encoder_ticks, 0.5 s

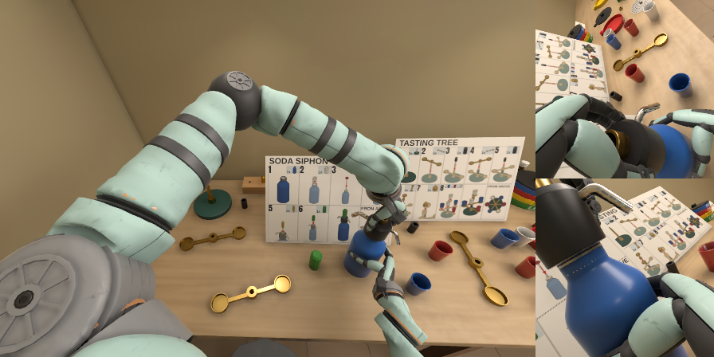R joints 11 7 -32 92 -20 -21 122, 498 15 95, 44 86 -24, 89 -45 1, 74, tips 16 -3 104, 19 84 103, 5 83 106. L joints 105 37 -103 93 99 -53 60, 496 6 210, -16 12 -98, -79 57 20, 49, tips 14 -10 105, 19 -71 105, 3 -71 105. Torso joints 308. Base. Head 34 38. Camera 95 49 646, 61 44 -66, 56 -83 -4
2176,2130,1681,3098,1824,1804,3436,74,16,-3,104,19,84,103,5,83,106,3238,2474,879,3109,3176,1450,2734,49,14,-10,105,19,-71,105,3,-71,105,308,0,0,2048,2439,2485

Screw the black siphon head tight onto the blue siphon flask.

2176,2129,1680,3092,1826,1808,3438,59,15,41,98,18,53,104,4,54,102,3062,2436,1125,2913,3537,1214,1779,34,14,-42,96,17,-48,101,4,-58,103,308,0,0,2048,2439,2485
